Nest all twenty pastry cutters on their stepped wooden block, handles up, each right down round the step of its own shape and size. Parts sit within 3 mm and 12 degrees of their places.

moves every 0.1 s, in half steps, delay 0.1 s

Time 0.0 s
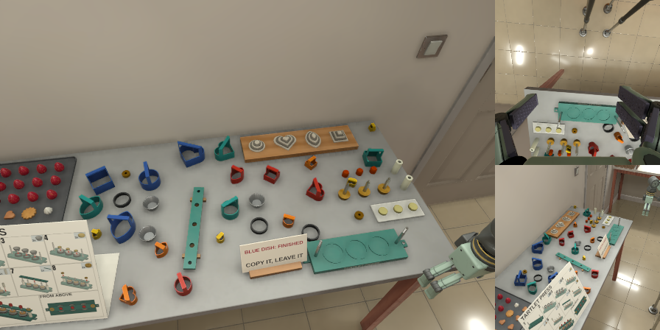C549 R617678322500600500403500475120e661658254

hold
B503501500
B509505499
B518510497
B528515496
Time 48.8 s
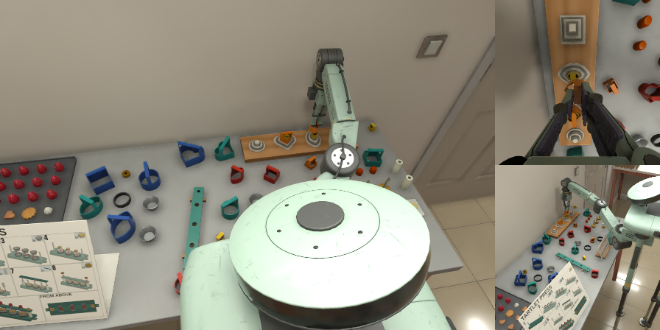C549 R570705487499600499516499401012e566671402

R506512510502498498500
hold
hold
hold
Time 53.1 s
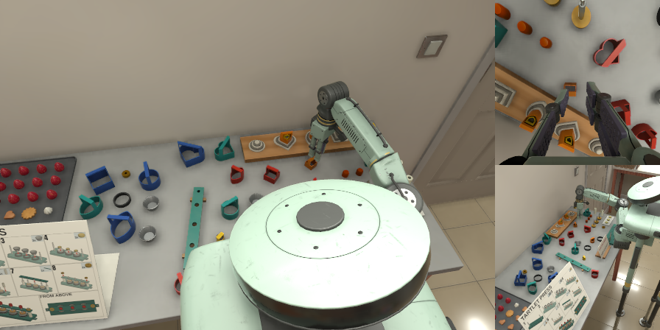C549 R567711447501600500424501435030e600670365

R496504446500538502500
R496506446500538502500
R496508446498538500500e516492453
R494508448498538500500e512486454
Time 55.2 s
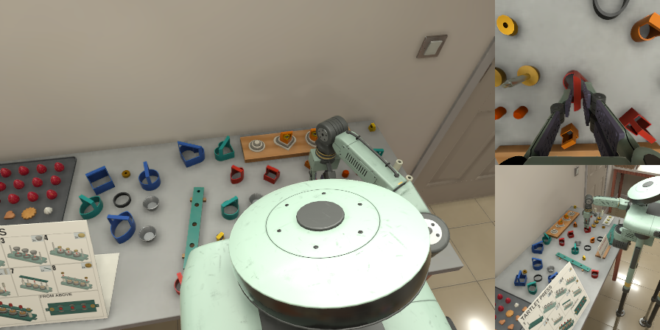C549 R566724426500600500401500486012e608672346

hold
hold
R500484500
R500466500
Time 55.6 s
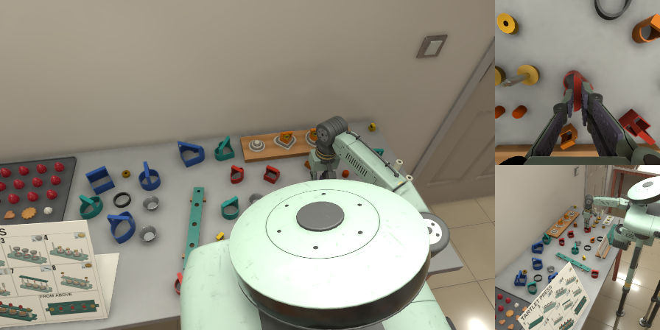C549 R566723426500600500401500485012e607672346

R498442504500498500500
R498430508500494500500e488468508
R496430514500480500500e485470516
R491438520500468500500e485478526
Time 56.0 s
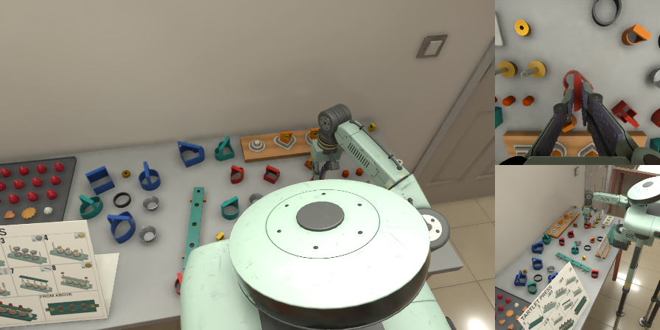C549 R565710427500600500402500479012e605666348

R489452530500460500500e485488537
R487460538500460500500
R482470547500460500500
R480478551500460500500
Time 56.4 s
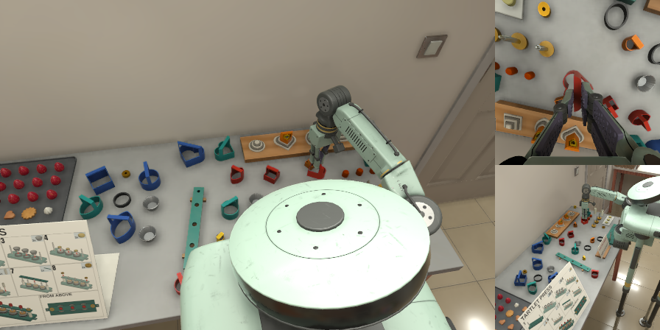C549 R562701435500600500412500452012e601664357

R480488555500460500500
R480494557502460500500e474500555
R478498555502460498500
R478498555502460498500
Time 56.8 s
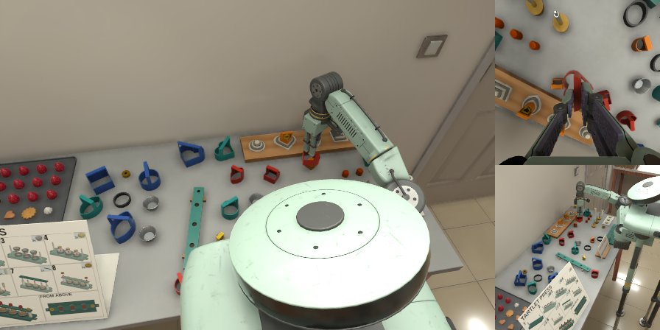C549 R558699446500600500430500429012e596665369

R480500555500460500500
R480500555500462500500
R478500557502462500500e464502549
R478500555502460500500e462498547
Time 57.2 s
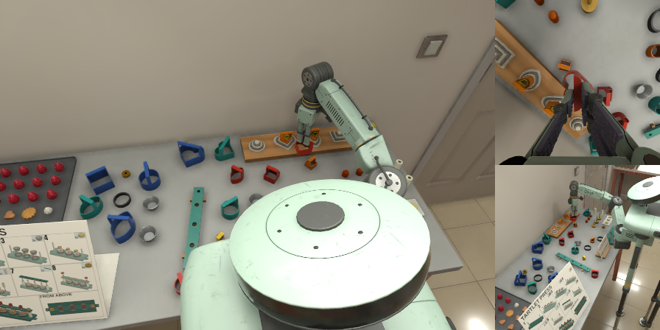C549 R553699458500600500453500412012e589667380

R480498555502460500500
R480498555502460498500
R480500555502460498500
R478502555502460500500
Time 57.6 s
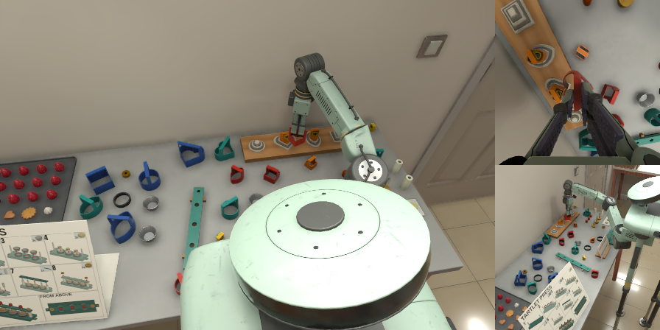C549 R549699470500600500481500402012e580667390

R480504555502462500500
R480504553502462500500
R482506545502468498500e455498530
R487510536502474498500e465498523
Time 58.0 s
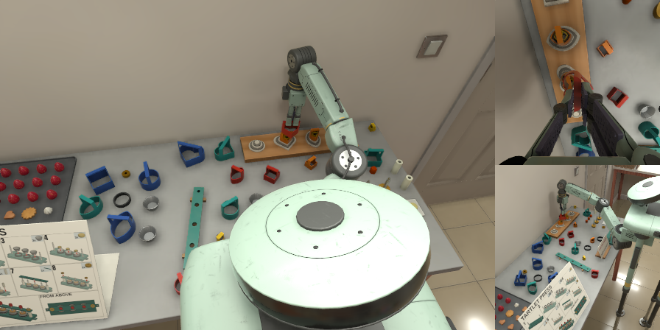C549 R545700481500600500507500400012e569668399

R493512522502482500500
R498512512500488500500
hold
R498502502
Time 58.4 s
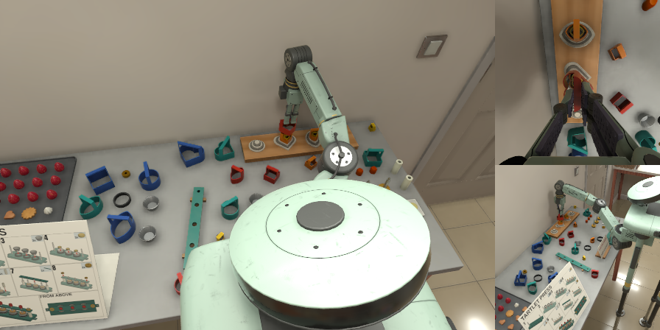C549 R543702484500600500517500401012e566669401

R500500500502500500500
hold
hold
R500516500
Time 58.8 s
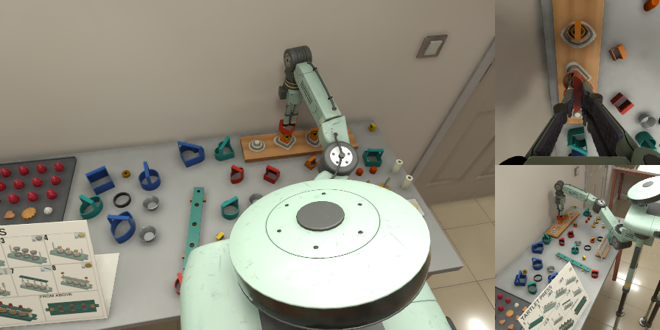C549 R543702484500600501517501402012e566669401

R500532500
R500540500
R500540500
R500536500
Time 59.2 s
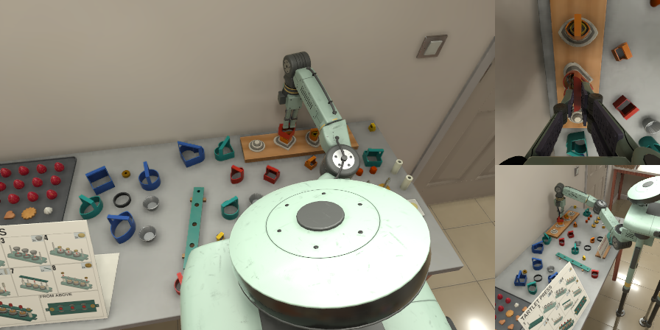C549 R543709484500600501517501401012e569673401

R500532500
R500524500e506506498
R500520500
R500514500
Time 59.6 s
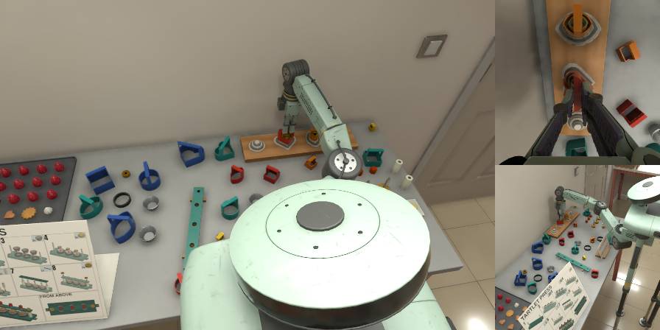C549 R543715484500600501517501401012e571676400

R500510500
hold
hold
hold
R500500500500500500510
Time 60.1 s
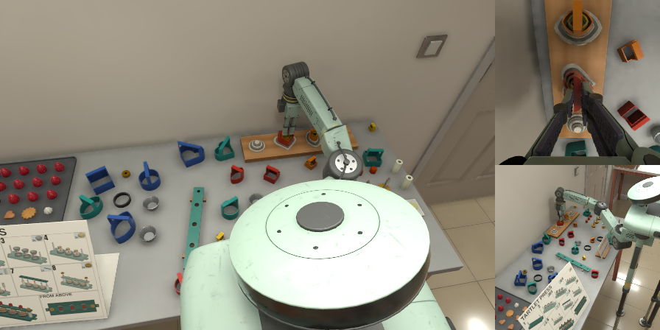C549 R543716484500600501517501401012e571676400

hold
hold
hold
hold
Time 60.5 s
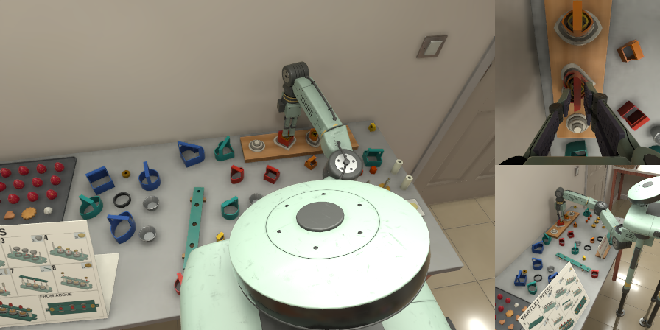C549 R543716484500600501517501401022e571676400

hold
R498484498500500500508
R494468496500502500500
R477458481500510500500
R457460463498520500500
R434474446498530500500e515480482
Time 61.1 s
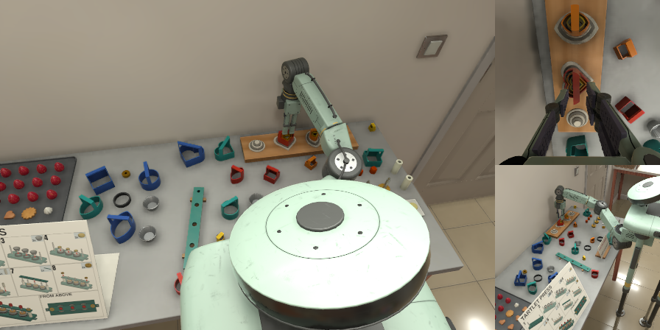C549 R540710481500600501512501401030e571673399

R422494433500536500500e521486483
R414508427500540500500e521494483
R413512425498540502500e514498488
R414514427498540502500e506496494
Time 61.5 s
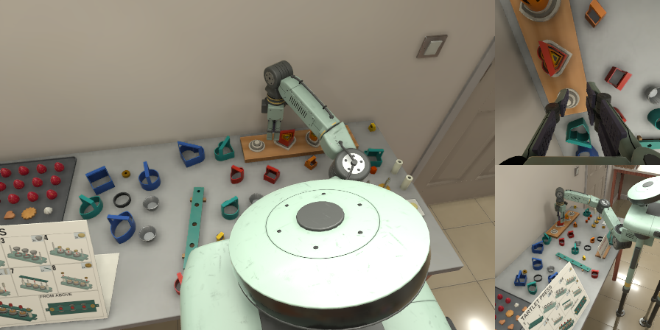C549 R524709467501600501486501401030e575671396

R412514427498540502500e500494498
R416514431498538502500e494492502
R418516433498536502500e488490506
R430520442498532500500
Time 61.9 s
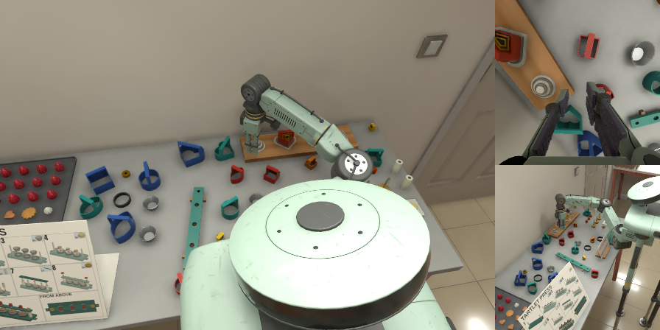C549 R507711452500600501460501409030e574669395

R446522454498526500500
R465520471500518502500
R483518483500510502500
R492512494
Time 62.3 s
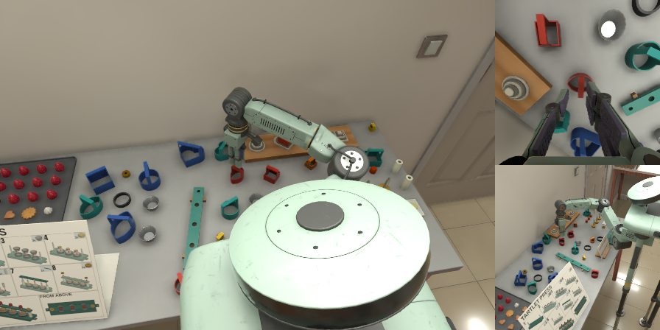C549 R497716444500600501445501417030e573669397

R496504500498502500500
hold
hold
R502514500500500502492
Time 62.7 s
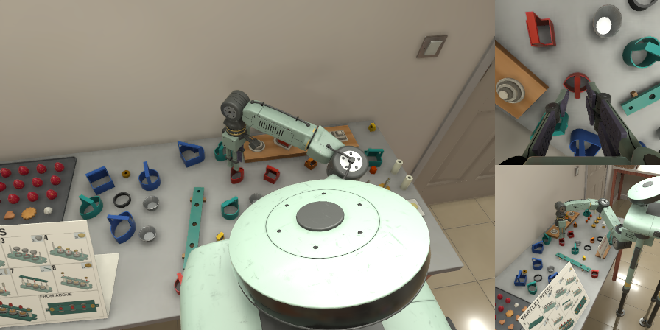C549 R496717443501600500444500417030e572669397

R500526500
R500532500500502500500e506512500
R500528500e502504500
R500520500
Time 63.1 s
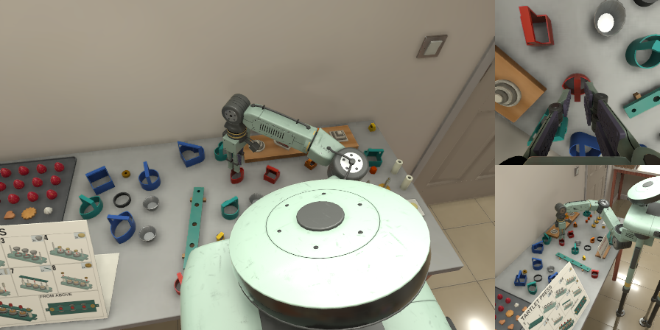C549 R496722443500600500443500418022e573672397

R500512500500500500488
R502508500500498500500
R502504500500496500500
R500500500500496500500
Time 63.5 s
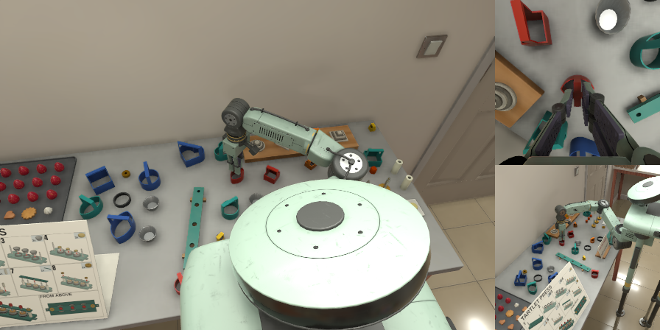C549 R496724443500600500444500417012e573672397

hold
hold
R500484500
R500466500
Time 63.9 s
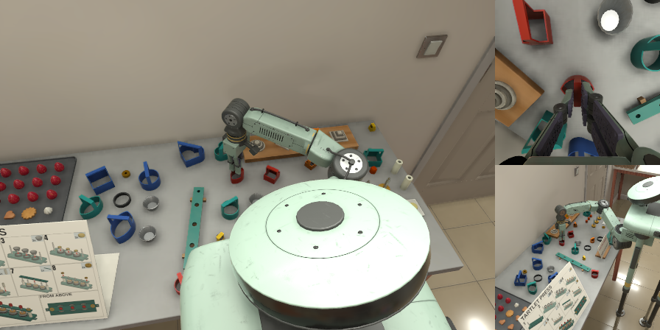C549 R496724443500600500445500417012e573672397

R502440500
R508420504500498500500e492462490
R524410515500488500500e496460486
R545412526500480500500e500470486
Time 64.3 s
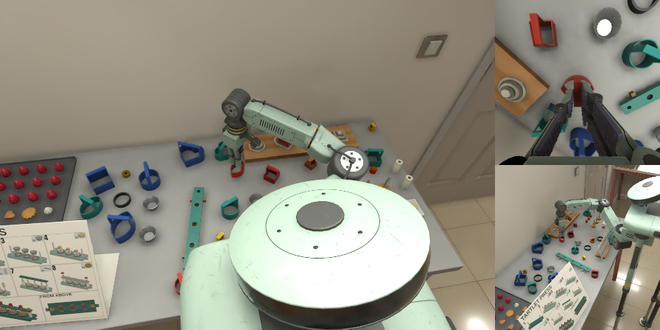C549 R497710444500600500446500416012e572666396

R569434540500474500500e510488486
R586460551500474500500e516502489
R596484557500474500500e520510491
R602496560500472500500e518514493
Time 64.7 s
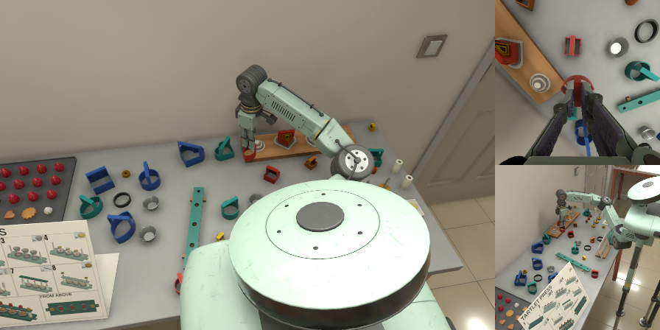C549 R512698453499600500462500408012e575665393

R602502560500472498500e514514494
R600504559502474498500e508512498
R598504559502474498500e502510504
R602504562502472498500e496508506
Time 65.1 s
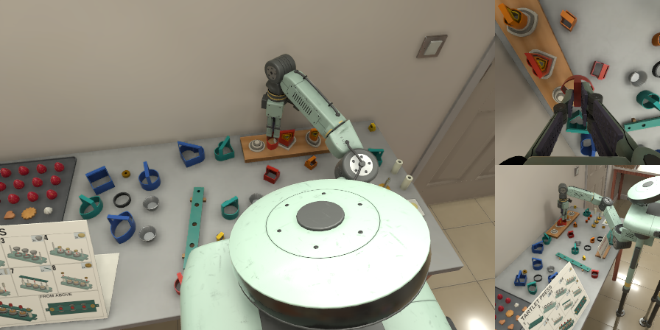C549 R533698465499600500480499402012e577668393

R600502561502472498500e488502512
R598500559502474498500e479500517
R598502559502474498500e469500525
R592504555502476498500e459502531
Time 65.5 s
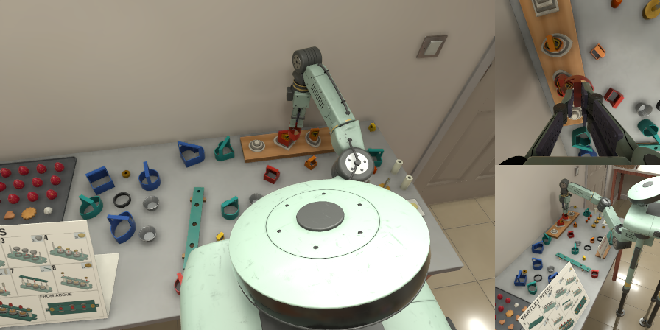C549 R554698478499600499500499400012e572668397

R580508549502478498500e451500532
R565512540502482498500e447500532
R543514527502488498500
R523516517502492498500
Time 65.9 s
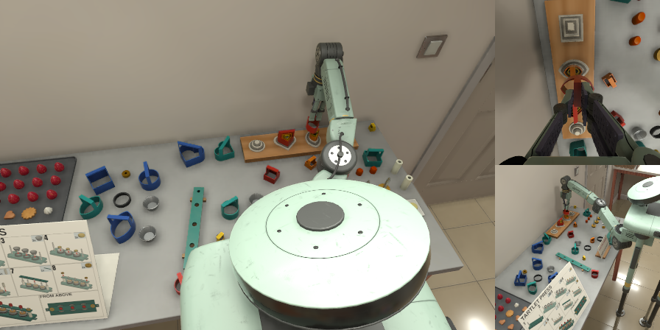C549 R570700487499600499515500401012e562669403

R510512508
hold
R500500502500500498500
R500500502500500498500
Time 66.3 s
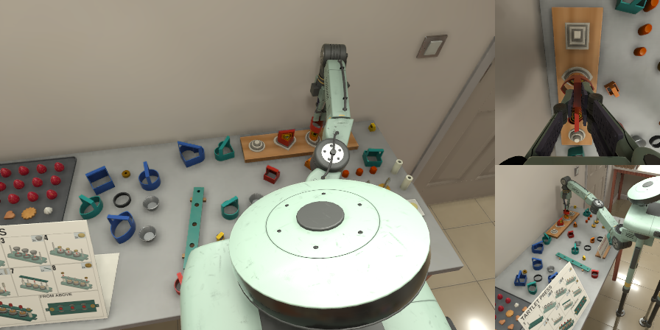C549 R571702488499600500517500402012e561669404

hold
hold
R500514500
R500530500
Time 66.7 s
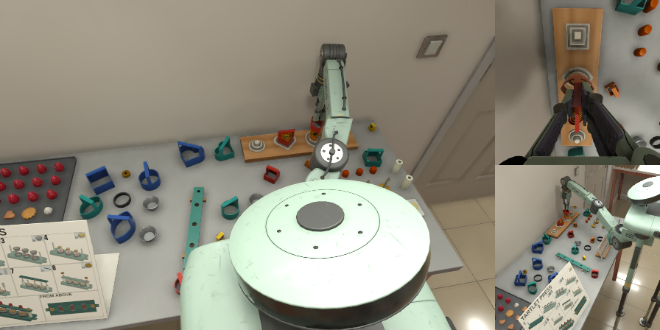C549 R571702489500600500517500402012e562670403

R500540500
R500542500
R500538500
R500532500
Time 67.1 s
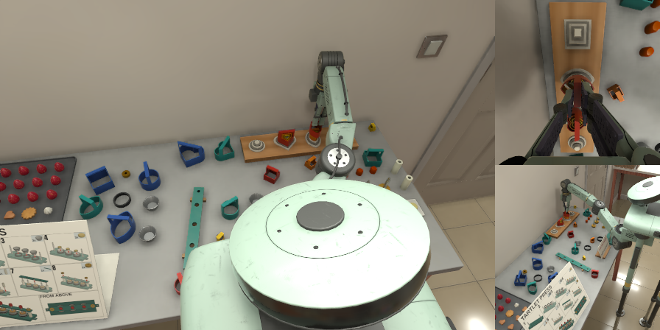C549 R571710489500600500517500402012e567675402

R500524500
R500520500
R500514500
R500508500
